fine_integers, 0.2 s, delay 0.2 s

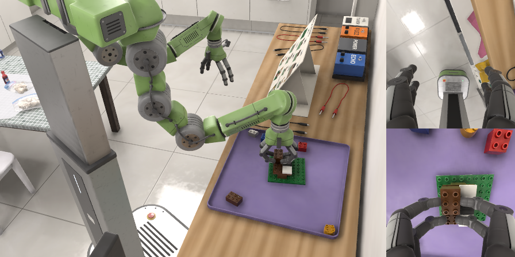R 387 -444 48, 0 -1 -100, 59 -80 1, 27, tips 18 -21 131, 18 22 130, -18 16 128, -18 -15 128. L 580 51 107, 0 0 -100, 0 -100 0, 126, tips 18 74 147, 18 -74 147, -18 -74 147, -18 74 147. Base. Camera -465 -1054 1068, 48 60 -64, 73 -67 -9
38689,-44352,4799,29774,9787,-56,2711,1844,-2100,13058,1842,2211,13021,-1842,1559,12794,-1842,-1528,12798,58014,5100,10726,-31405,-7,26,12610,1842,7401,14657,1842,-7409,14653,-1842,-7409,14653,-1842,7409,14653,0,0,0

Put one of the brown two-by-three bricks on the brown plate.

38723,-44358,4443,29770,9787,-49,1238,1844,-1682,12874,1842,1513,12783,-1842,1604,12759,-1842,-1517,12806,58017,5089,10725,-31418,-6,20,12610,1842,7401,14657,1842,-7410,14652,-1842,-7410,14652,-1842,7409,14653,10,-4,5
